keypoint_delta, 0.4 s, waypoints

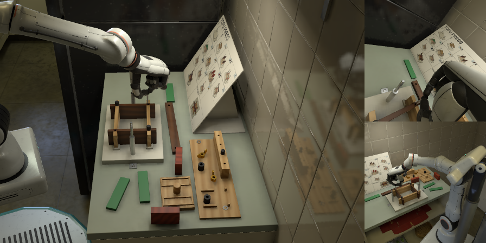R -89 826 1180, 3 100 4, 71 -5 70, 0, tips 24 50 154, 26 80 157, 9 64 89, -15 60 80, -31 59 73. Base. Camera 950, 2 62 78, 100 -3 0

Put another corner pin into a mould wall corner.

R501508498506500506499500500t500505498i501495497m500500500r500501500l501499500
